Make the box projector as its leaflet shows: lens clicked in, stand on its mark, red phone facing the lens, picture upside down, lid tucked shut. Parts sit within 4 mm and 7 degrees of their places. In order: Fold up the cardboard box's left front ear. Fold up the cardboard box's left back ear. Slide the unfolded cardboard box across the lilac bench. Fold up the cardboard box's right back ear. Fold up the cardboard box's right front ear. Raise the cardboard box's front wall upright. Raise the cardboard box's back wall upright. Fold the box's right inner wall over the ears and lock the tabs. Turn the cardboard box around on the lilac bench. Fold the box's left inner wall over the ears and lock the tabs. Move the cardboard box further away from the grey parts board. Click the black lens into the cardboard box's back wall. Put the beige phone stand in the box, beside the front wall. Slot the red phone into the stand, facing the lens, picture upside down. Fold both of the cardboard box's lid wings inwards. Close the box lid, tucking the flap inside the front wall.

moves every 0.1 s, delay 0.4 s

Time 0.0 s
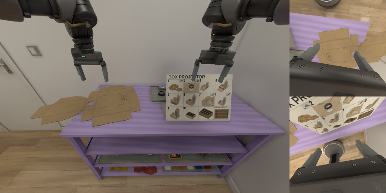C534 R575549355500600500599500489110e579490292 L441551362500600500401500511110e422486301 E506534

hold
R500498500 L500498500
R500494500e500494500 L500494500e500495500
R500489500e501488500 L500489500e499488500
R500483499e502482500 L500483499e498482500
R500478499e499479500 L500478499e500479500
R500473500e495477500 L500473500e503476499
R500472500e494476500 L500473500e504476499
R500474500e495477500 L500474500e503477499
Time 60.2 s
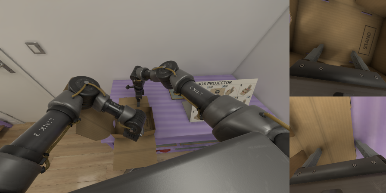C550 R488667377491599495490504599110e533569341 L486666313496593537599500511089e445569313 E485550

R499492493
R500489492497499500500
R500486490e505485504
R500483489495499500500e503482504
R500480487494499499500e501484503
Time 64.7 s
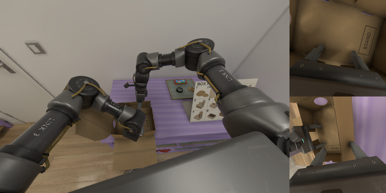C550 R492636339486595474485524596076e559549348 L486666313496593536600500510089e444569314 E485550

R502511488496499499500
R501507492
hold
hold
hold
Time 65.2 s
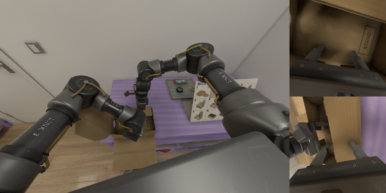C550 R493641329487594470485528595076e560554348 L486666312496593536600500510089e444568313 E485550

R499508507499500500460
R498511515501501500460
R497511518501501500460
R497509516500500500460
R498507512499500500469
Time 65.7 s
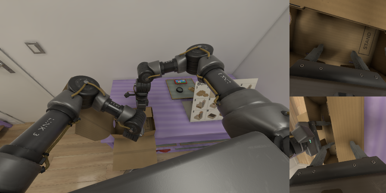C549 R493642330487594470485528595068e560554348 L486666313496593536600500510089e444568314 E485550

R499506507500500500500
R500505502503501500500
R500504502507502500500
R500504502512502501500
R500504503517503502500
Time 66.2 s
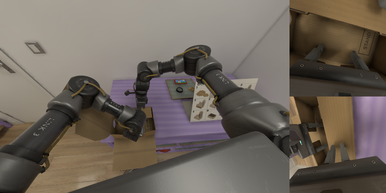C550 R492644335486595471485527595014e558555348 L486666312496593536600500510089e444568313 E485550

R500503503519504502500
R500503504518504502500
R500502503512502501500
R499502503
hold
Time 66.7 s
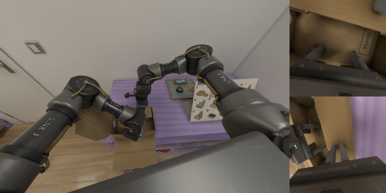C549 R492645336483598494489504599014e560554348 L486666313496593536600500510089e444568314 E485550

hold
R499502510501500500540e500497500
R499502517502500500540e501497500
R498502520501500500540e501498500
R499502517500500500540e501499500
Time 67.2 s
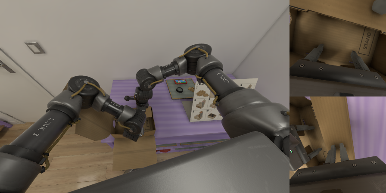C550 R492645336482598505491493599014e558554348 L486666313496593536600500510089e444568314 E485550

R499501514499500500540
R499502511499500500538
R499502507499500500500
hold
hold
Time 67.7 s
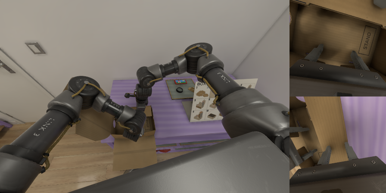C550 R492645343482598506491492599059e559553348 L486666312496593536600500510089e444568313 E485550

hold
hold
R499505501493499499500
R499508501487498498500
R499509499485497498500
R499510496488498499500
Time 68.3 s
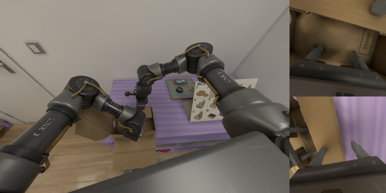C550 R491645344482598505491493599082e559553348 L486666313496593536600500510089e444568314 E485550

R500509492
R501509490501500500500
R501511493506501501500
R501514498508501501500
R501511501506501501500
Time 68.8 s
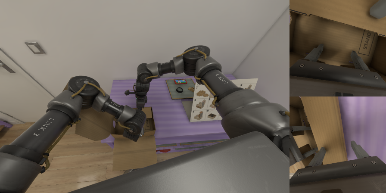C550 R491648342485598485488513598082e558556348 L486666312496593536600500510089e444568313 E485550

hold
hold
hold
R499507507501501504460
R499514513503501508460
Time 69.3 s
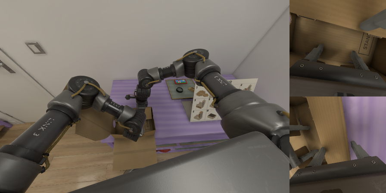C550 R492652340483598495489504599082e559559348 L486666313496593536600500510089e444568314 E485550

R498518515502501510460
R498519516501500510469
R499519512500500508500
R500517507500500506500
R500513504500500503500e505509498
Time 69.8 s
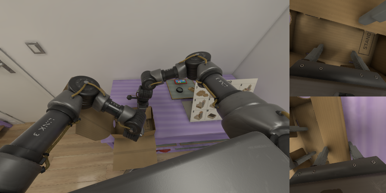C549 R491657344473596497490501599041e564564348 L486666313496593536599500510089e444568314 E485550

R499510503e501504499
R499506503e499500500
hold
hold
hold
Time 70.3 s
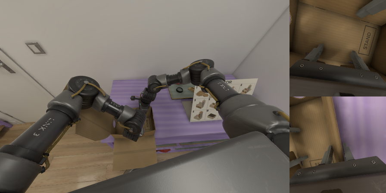C549 R491662345466594496489501599032e570570347 L486666313496593536599500510089e444569314 E485550

R499502508500500500468
R499501511
R499500513
R499499512
hold
hold
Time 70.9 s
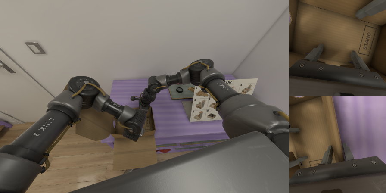C549 R491663346466594495489502599028e569570347 L486666313496593537599500511089e444569314 E485550

hold
R501502501500500500497
R501504501
R501506501
R501508501500500500506
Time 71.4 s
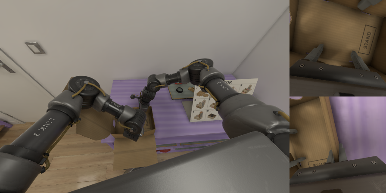C550 R491662348466594496490500599009e569569346 L486666313496593537599500511089e445568313 E485550

R501511501
R501513501
R501515501
R501516501
hold
R501515501
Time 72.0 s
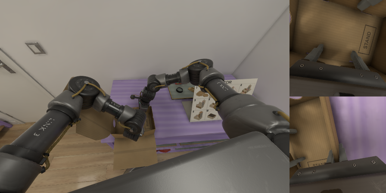C549 R490663349466594497490500599010e569570347 L486666314496593537599500511089e444569314 E485550

hold
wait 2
R501510501499500499490 L499502501500500500521
R501507501 L499494501
R501505501 L500488501
R501503501 L500483501
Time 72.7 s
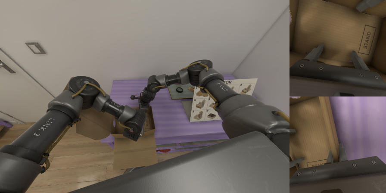C549 R490664349466594497490500599009e569570347 L486666314496593537599500511089e444569314 E485550

L501477500e503477503
R502503501 L500469501e508463502
R505503502500503499500 L499462500499500500500e507452502
R509503504500507499500 L497459500e499454500
R515503506500513499500 L490462498497499498500e484461499
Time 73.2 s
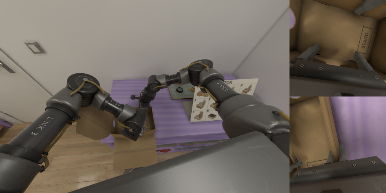C550 R491663348466594496490501599009e569570346 L486661313496593537599500511110e446562314 E485550

R520503508500518499500 L483468495494498497500e463475500
R524503508500522499500 L472477493492497495500e444487499
R525503508500525499500 L463485492490496494500
R526503507500526500500 L456492490488496493500
R525503505500526500500 L454495490487496493500
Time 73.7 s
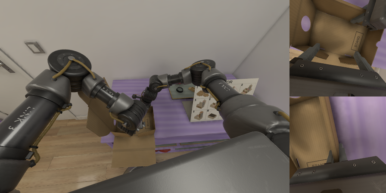C550 R495663350466594500502500600009e575570345 L483641312497594535599499512110e440541314 E485550

R524503504500526500500 L456497492487496493500
R522503503500526500500e511503497 L459499496488496494500
R521503502500526500500e507502498 L466502506491497495500
R519503500499525500500 L473506516494497497500
R518503500499525500500 L481511529497498500500
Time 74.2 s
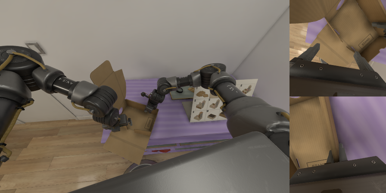C550 R508664353470594517549500587009e586574342 L461636307507599514597490520110e403542307 E485550

R516503500500524500500 L488514539500499502500
R513503499500523499500 L493516545502500503500e513507508
R510503498500522500500 L494517547503500504500e518507511
R508503498500520500500 L494518547503500504500e520508512
R506503499499517500500 L495519545503499504500
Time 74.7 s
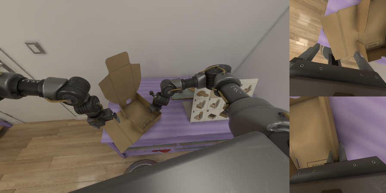C550 R517664354479594527579501561009e589574342 L449638315511599505596488525110e388545300 E485550

R504503499499512500500 L496524540503499503500
R503503499500509500500 L497528532503500503500
R502506499 L498529523
R500509500 L499527514
R500511500 L500522507501500501500
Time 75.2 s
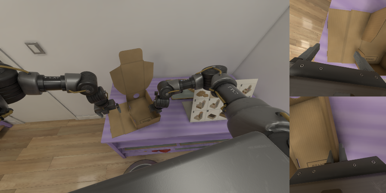C550 R521664353489594532595500531009e585575342 L446647338505600509597493525110e397551305 E485550

R500514500 L501517503
L501511502
L500506502
hold
hold
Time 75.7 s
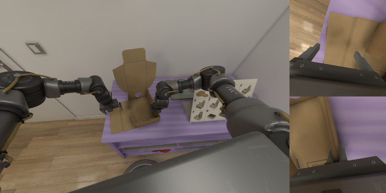C549 R522664354491594533596500527009e584576343 L445661347503599511597495525110e403560308 E485550

hold
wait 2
L500501504
hold
R500515500
hold
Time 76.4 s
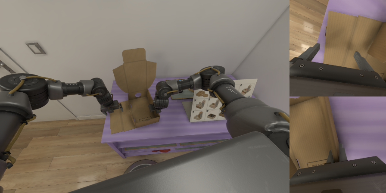C549 R522664354491594533596500527009e584576343 L445662347502599511597495525110e403561308 E485550

hold
L502510501500498500500
L503518499500497500500
L503518499
L503512502
L506507504
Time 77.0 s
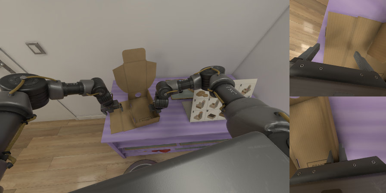C549 R522664354491594533596500527009e584576343 L446663347502599511597495526110e403562308 E485550

L509504505
L511504505
L511503505
R501515500 L510500505
L507496505
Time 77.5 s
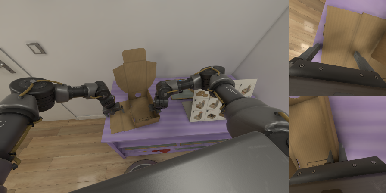C549 R522664354491594533596500527009e584576344 L447668347500599511596497528110e406565309 E485550

L508492504
L508488504
L510484504
L512481504501500496500
L514478505501501494500
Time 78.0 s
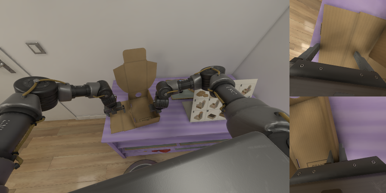C549 R522664354491594533596500527009e585576343 L449666347500599511596497528110e408564309 E485550

L517477505501501493500e492484498
R500515500 L519477506501500493500
L518481506502500494500
L502495501501500497500
L483513496501500502500
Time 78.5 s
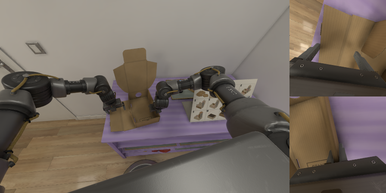C549 R522664354491594533596500527009e585576344 L452656348504599512596493527110e406558309 E485550

R500515500499501500500 L469533493500499504500
L466542492501499504500
L476531495500499503500
L491513500
hold
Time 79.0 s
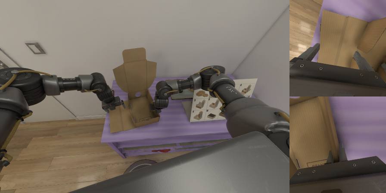C549 R521664354491594533596500527009e584575343 L448656347504599514596493526110e401558308 E485550

hold
L500501502
L500504502500500500466
L500508502
L502511502
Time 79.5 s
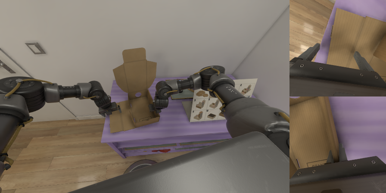C549 R521664354491594533596500527009e583576344 L442664345501599515596495527110e399563306 E485550

L503509503500500499500
L507505504500500498500
L510502506
L513498506
L510492505501500498500
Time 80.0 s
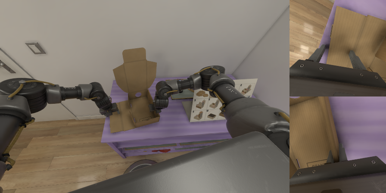C549 R522664354491594533596500527009e584576344 L442667345501599515596495527076e400565306 E485550

L512486506502501495500
L517482507502502492500e492487498
R500515500e498506499 L524481508503502489500
L531482509504503486500
L534482510504503484500
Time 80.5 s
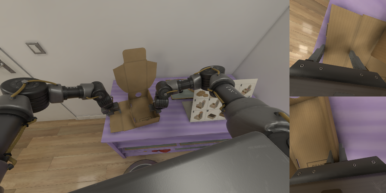C549 R522664354491594533596500527009e584576344 L446664347504599516596492527077e401563307 E485550

L531481509504503486500
L523479508504502489500
L519477506504501493500
L519477507
L523479509501500500500
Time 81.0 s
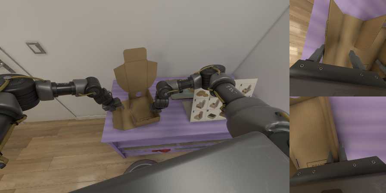C549 R522663354491594533597500526009e583574344 L456653349522595521594473523076e395559305 E485550

L527481510500500502500
L531482512499500503500
L536486513498500503500
L540490515498499504500
L542497515499499503500
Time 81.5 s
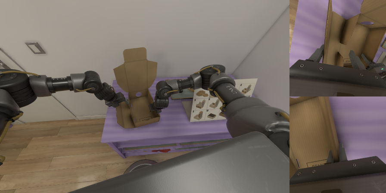C549 R522664354491594533597500526009e583574344 L466641352526593525593469521076e399553307 E485550

L541504515e544500511
L536511513
L529515510501501497500
L521517508501501496500
L516515507501501495500
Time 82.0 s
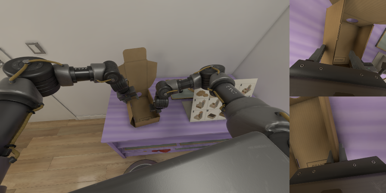C549 R522664354491594533597500526009e583575344 L485637357520595523594475523076e421550314 E485550

L513512506
hold
hold
hold
hold
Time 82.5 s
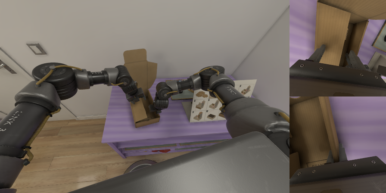C549 R522665354491594533597499526009e584576344 L494643360523594524593472522077e430556315 E485550

L495508501500500499460
L488511499499499501460
L483512498499499502460
L484510499499500500460
L489508499499500499460
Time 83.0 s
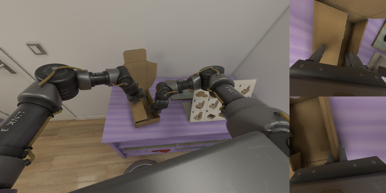C549 R522665354491594533597500526009e583576344 L494644360523594524593471521076e429557315 E485550

L494506501499500500471
L498505502499499503500
L501504502498499506500
L501504502496498512500
L500505502494497517500
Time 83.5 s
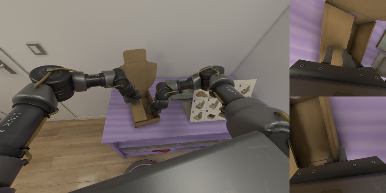C549 R522665354491594533597500526009e584576344 L488647359521595524594474522015e425558314 E485550

L499505502494496519500
L499503502495496518500
L499502502496498512500
L499502502498499505500
hold
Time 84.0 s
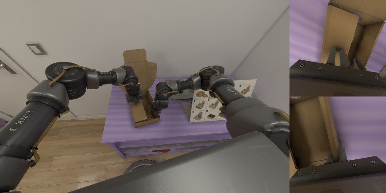C549 R522665354491594533597500526009e583576344 L488647359499598518596496527014e443555315 E485550

hold
L491502500500500501540
L485502498499500502540
L482502497499500502540
L484502497499500501540
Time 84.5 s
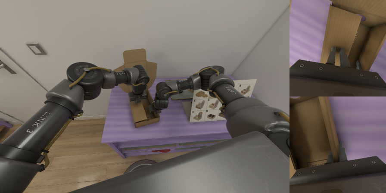C549 R522665354491594533597500526009e583576344 L488647359488598515595507529014e453555314 E485550

L487502498500500499540
L491502499500500498537
hold
L498502502
hold
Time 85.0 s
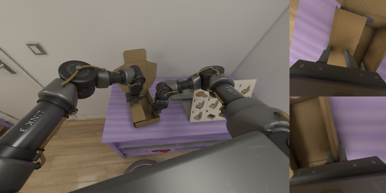C549 R522665354491594533597500526009e583576344 L481647357488598515595508529059e446554315 E485550

hold
hold
hold
L499506503501501494500
L500509504503502488500
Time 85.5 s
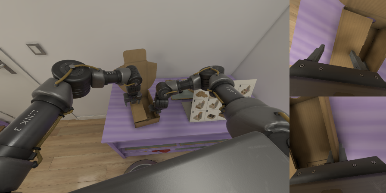C549 R522665354491594533597500526009e583576344 L480647356489598515595506529081e443554315 E485550

L501510504504503486500
L504510504503502488500
L509509505501501495500
L512510506499500501500
L509512505498499506500
L504514503498499508500
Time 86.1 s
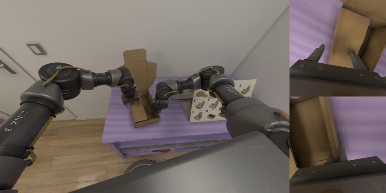C549 R522665354491594533597500526009e584576344 L481650357506598520596489526081e430557315 E485550

L500511502498499506500
hold
L499503502
hold
hold
